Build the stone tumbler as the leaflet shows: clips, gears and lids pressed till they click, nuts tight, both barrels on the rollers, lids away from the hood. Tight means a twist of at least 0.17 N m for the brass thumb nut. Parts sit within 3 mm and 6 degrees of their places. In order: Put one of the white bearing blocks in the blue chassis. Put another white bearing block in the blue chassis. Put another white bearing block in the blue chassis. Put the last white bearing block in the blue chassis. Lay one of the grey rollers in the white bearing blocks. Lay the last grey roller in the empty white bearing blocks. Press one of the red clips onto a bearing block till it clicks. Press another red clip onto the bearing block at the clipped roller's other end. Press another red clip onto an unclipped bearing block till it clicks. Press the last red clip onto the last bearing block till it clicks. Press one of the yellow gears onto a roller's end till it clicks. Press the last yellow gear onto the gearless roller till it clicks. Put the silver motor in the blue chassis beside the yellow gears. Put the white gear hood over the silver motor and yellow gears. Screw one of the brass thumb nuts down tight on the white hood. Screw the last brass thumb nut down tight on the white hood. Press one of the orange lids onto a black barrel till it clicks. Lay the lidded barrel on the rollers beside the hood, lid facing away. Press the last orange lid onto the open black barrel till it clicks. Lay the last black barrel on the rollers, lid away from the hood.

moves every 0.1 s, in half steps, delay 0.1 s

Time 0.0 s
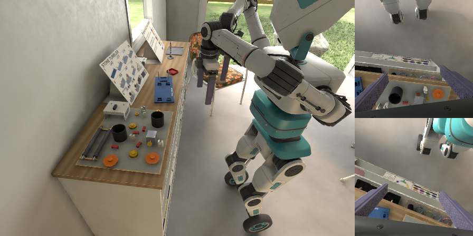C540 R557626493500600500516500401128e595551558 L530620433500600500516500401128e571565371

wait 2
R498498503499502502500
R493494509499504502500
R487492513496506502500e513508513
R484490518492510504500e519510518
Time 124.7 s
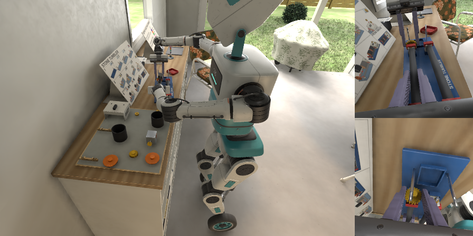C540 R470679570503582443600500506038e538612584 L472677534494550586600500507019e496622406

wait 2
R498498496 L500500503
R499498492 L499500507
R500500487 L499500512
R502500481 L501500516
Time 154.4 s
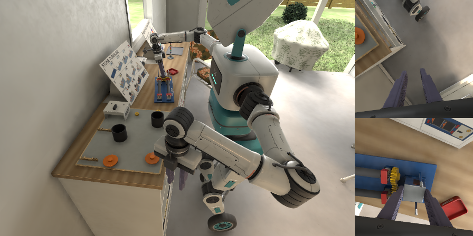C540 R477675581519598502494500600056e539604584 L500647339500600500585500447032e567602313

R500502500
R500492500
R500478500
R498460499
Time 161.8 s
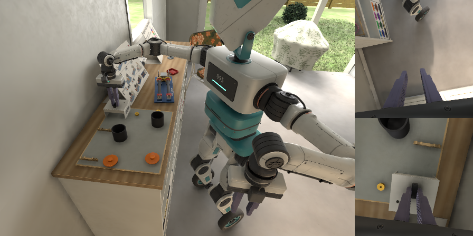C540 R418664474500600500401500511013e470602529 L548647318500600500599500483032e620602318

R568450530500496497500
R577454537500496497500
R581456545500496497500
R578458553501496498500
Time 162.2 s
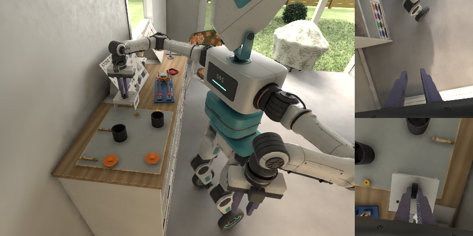C540 R434653482500600500400500509013e477600542 L548647318500600500599500483032e620602318

R573462562501496498500
R568466568500496497500
R564468575500496497500
R558470578501496498500
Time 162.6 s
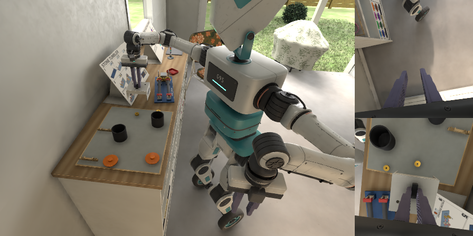C540 R450645499499600500400499505013e489600557 L548647318500600500599500483032e620602318

R555474583501496498500
R550478589501496498500
R544482593501496498500
R540484595500496497500
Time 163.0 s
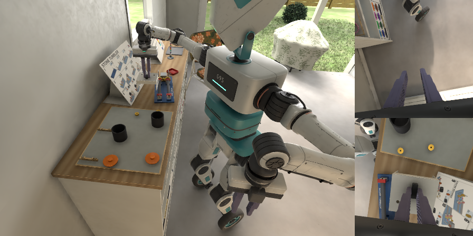C540 R460641516499600500400499503013e505603568 L548647318500600500599500483032e620602318

R536488594501496498500
R534492597501496498500e578506530 Le499500502
R530496599501496498500e584492525 Le498500499
R527498599501496498500e588480520
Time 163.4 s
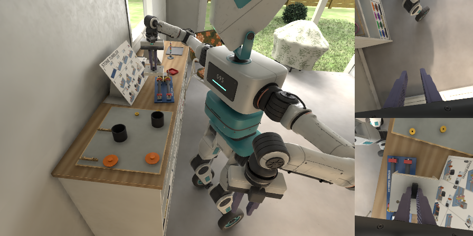C540 R467639537500600499400500499013e523604576 L548647318500600500599500483032e620602318

R525502598502496501500e590468514
R524506600502496501500e583460507
R522512598503496500500e578452500
R522518596503496500500e569444493
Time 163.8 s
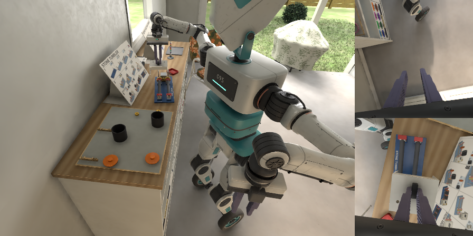C540 R472641559501600499400501496013e541595577 L548647318500600500599500483032e620602318

R522528586502496501500e559454490
R522536573
R516546548500498500500
R509552525
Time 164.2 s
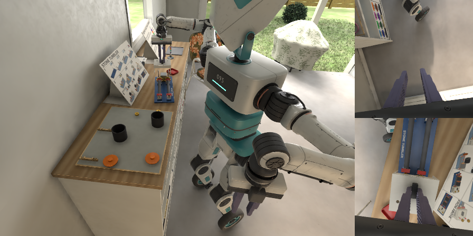C540 R476649574500600499400500494013e551590576 L548647318500600500599500483032e620603318

R504554511
R502552501
R500542500
R500532500
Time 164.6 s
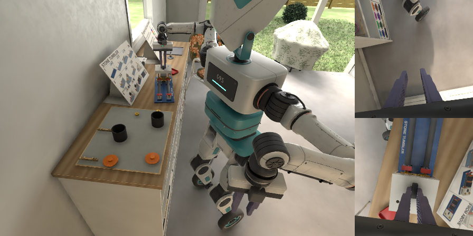C540 R477660576501600500400500494013e552591576 L548647318500600500599500483032e620603318

R498518499
hold
hold
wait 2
R502502501
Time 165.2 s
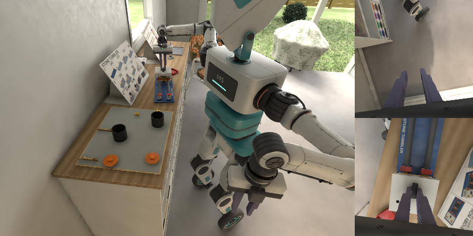C540 R477662575500600500400500494013e552591576 L548647318500600500599500483032e620603318

R502508501502500501500
R502516501
R503522500
R500524500
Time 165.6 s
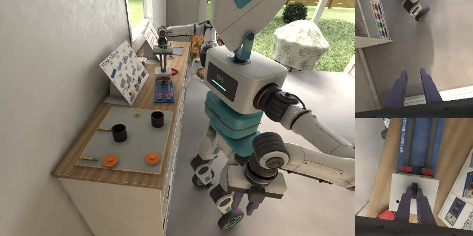C540 R477665576500600500400500494013e552591576 L548647318500600500599500483032e620603318

R500520500
R500510500
hold
hold
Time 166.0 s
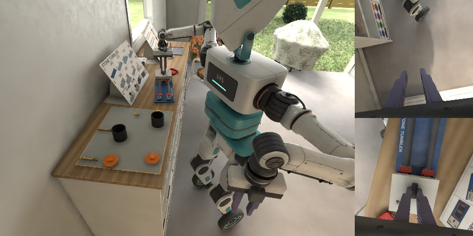C540 R477668576500600500400500494013e552592576 L548647318500600500599500483032e620603318

R500502500501500498510
R500502500501500498509e499506502
hold
hold
hold
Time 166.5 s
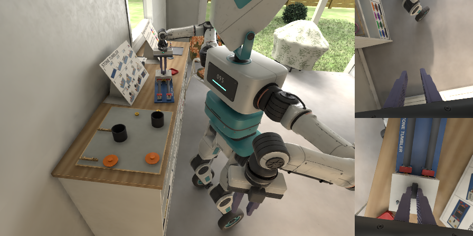C540 R477669576500600500400500494022e552592576 L548647318500600500599500483032e620603318

hold
R500490500
R500474500
R498458496500498500500
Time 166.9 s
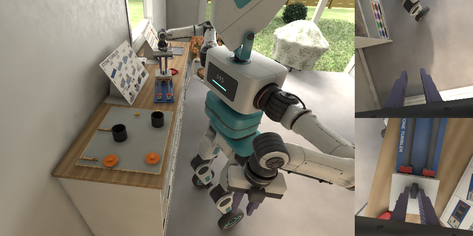C540 R477667576500600501400500493022e552592576 L548647318500600500599500483032e620603318

R496450489500496500500
R491456470500492500500
R482470445500484500500
R474486426500478500500e461510505
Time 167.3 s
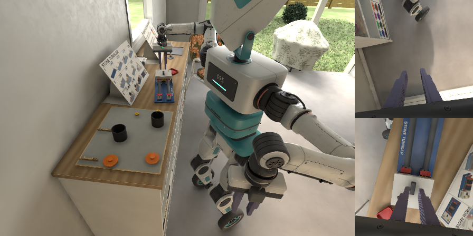C540 R476657571500600501401500489022e550590576 L548647318500600500599500483032e620603318

R469498413498474499500
R466502407498472499505
R467504406500472500500
R468506404499472502500
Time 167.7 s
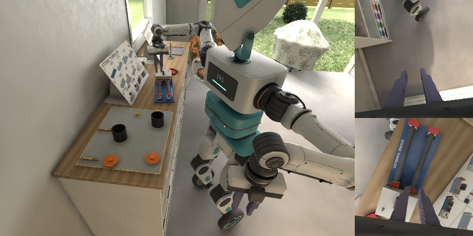C540 R469657552500600501405501469022e537593577 L548647318500600500599500483032e620602318

R468506404497472500500
R467506406498472499500
R467508406500472500500
R465510405499472502505
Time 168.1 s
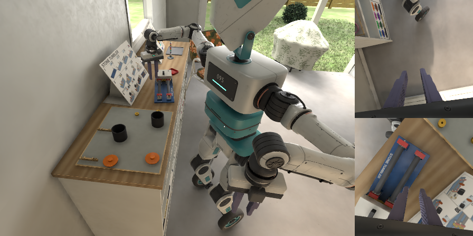C540 R462658531501600501414501449027e519598574 L548647318500600500599500483032e620602318

R467510406499474502500
R467512406500474500500
R467514406498472499500
R467518406497472500500
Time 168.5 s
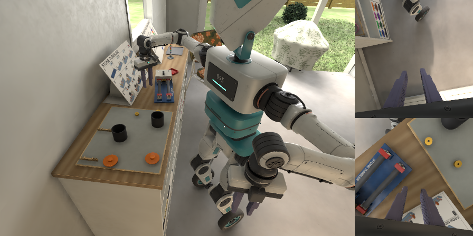C540 R455660510500600501426501433032e499606565 L548647318500600500599500483032e620602318

R467520409499472502500
R469524410500472500506e429524435
R469532410500472500500e438522434
R471540420499472502500
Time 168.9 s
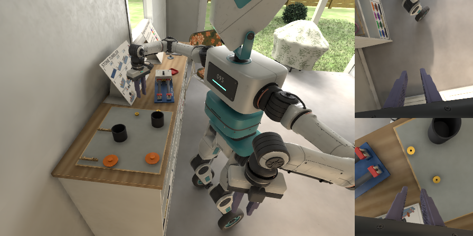C540 R447666487501600501445501417032e483612550 L548647318500600500599500483032e620602318

R479552436499472502500
R485554458499476502500
R490548477499480502500
R497532490499486502500
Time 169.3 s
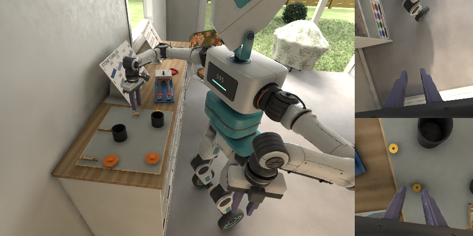C540 R443676477501600501459501409038e478618542 L548647318500600500599500483032e620602318

R500514497
hold
hold
R500512500
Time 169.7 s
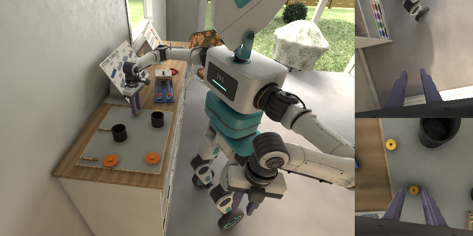C540 R443679476500600500464500407038e478618542 L548647318500600500599500483032e620602318

R500524500
R499530502
R499526502
R500516500
